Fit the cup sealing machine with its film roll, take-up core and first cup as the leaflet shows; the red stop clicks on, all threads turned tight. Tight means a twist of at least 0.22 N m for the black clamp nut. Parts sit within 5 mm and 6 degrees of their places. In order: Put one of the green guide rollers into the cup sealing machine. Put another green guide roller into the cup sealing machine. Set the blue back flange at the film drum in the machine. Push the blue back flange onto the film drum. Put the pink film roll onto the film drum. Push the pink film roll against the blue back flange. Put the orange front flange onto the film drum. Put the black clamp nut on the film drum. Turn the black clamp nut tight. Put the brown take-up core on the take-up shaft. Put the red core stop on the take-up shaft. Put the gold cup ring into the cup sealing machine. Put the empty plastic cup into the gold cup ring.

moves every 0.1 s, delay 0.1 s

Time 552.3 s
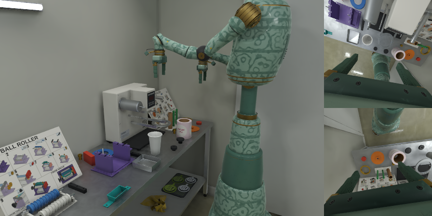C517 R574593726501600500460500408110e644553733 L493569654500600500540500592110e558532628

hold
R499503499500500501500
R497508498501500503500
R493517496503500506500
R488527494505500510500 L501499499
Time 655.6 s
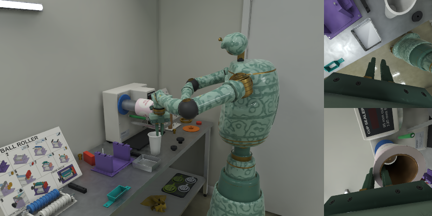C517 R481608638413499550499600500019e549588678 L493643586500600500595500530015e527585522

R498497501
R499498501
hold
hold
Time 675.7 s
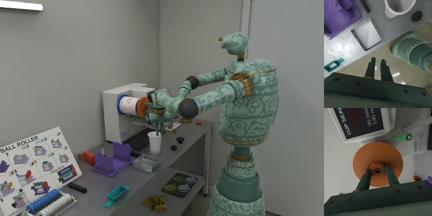C517 R467620646412499548499600500039e547584674 L493643586500600500595500530015e527585522

R498499501
R498499502
R497499502
R496499502
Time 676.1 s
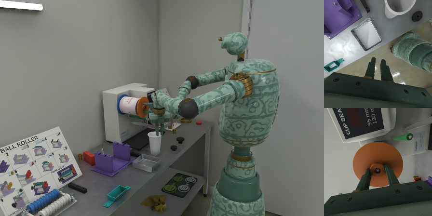C517 R466620647412499548499600500039e547583673 L493643586500600500595500530015e527585522

R496499502
R496500503
R496499503e500505502
R496499503e501506503
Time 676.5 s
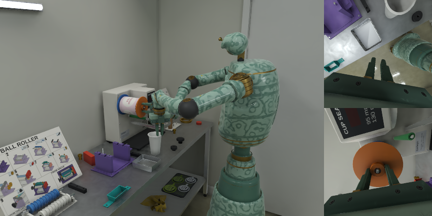C517 R464620647412499548499600500039e547583673 L493643586500600500595500530015e527585522

R496500503
R496499503
R497499503
R497499503
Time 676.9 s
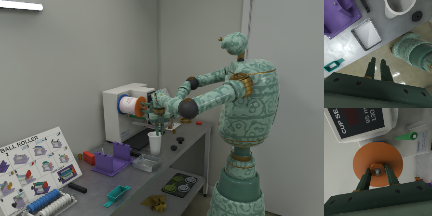C517 R462620648412499548499600500039e548585674 L493643586500600500595500530015e527585522

hold
R498499503
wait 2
R500500500
hold
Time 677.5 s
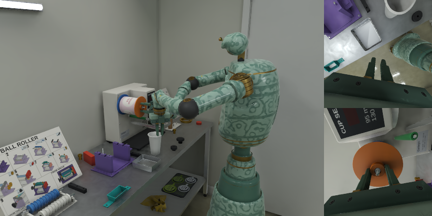C517 R462620649412499548499600500039e548585673 L493643585500600500595500530015e527585522

hold
hold
R500499500
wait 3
R501500500500500500523
hold
hold
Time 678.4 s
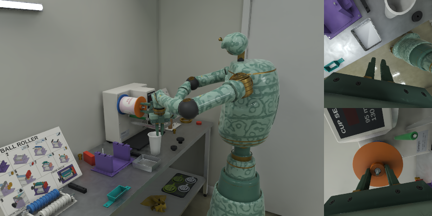C517 R462620648412499548499600500051e548585673 L493643586500600500595500530015e527585522

R500499500
R501499500
R503499499
R507499498
R517499492
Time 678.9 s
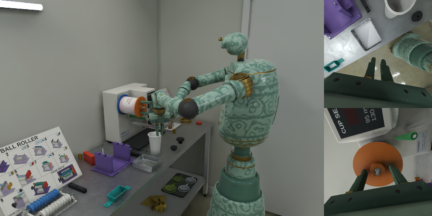C517 R463620648412499548499600500062e548585674 L493643586500600500595500530015e527585522

R527500486
R533502487499501498500
R534504492497501495500e503508513
R529506504495500491500
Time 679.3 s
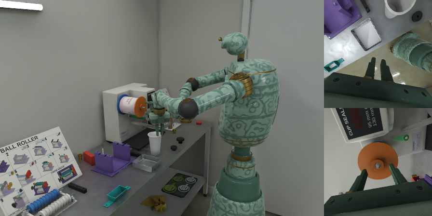C517 R472620644412501548501600499062e548588677 L493643586500600500595500530015e527585522

R523508514493500488500
R519510521491501485500
R518511524491501484500
R518512525491500484500e506492535
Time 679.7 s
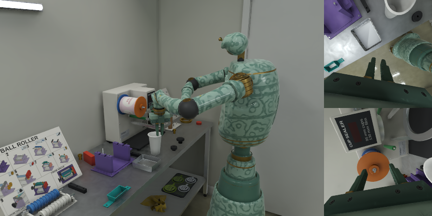C517 R483624648414521547518598490062e550589688 L493643586500600500595500530015e527585522

R518512526491500483500 L501500501
R518511526490500483500 L503500505500499500500
R518511525490500483500 L506502512500499500506
R518511525491501483500 L511504522500497500500
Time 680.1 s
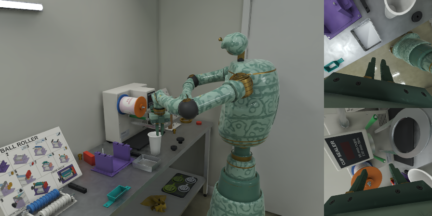C517 R490628659422546542540589477062e553586703 L493643586500600500595500531015e527585522

R519511525491501483500 L515506532500496500530
R519511525490500483500 L518507540500495500500
R520511525490500483500 L520508545500495500521
R520510525490500483500 L521510547500495500500
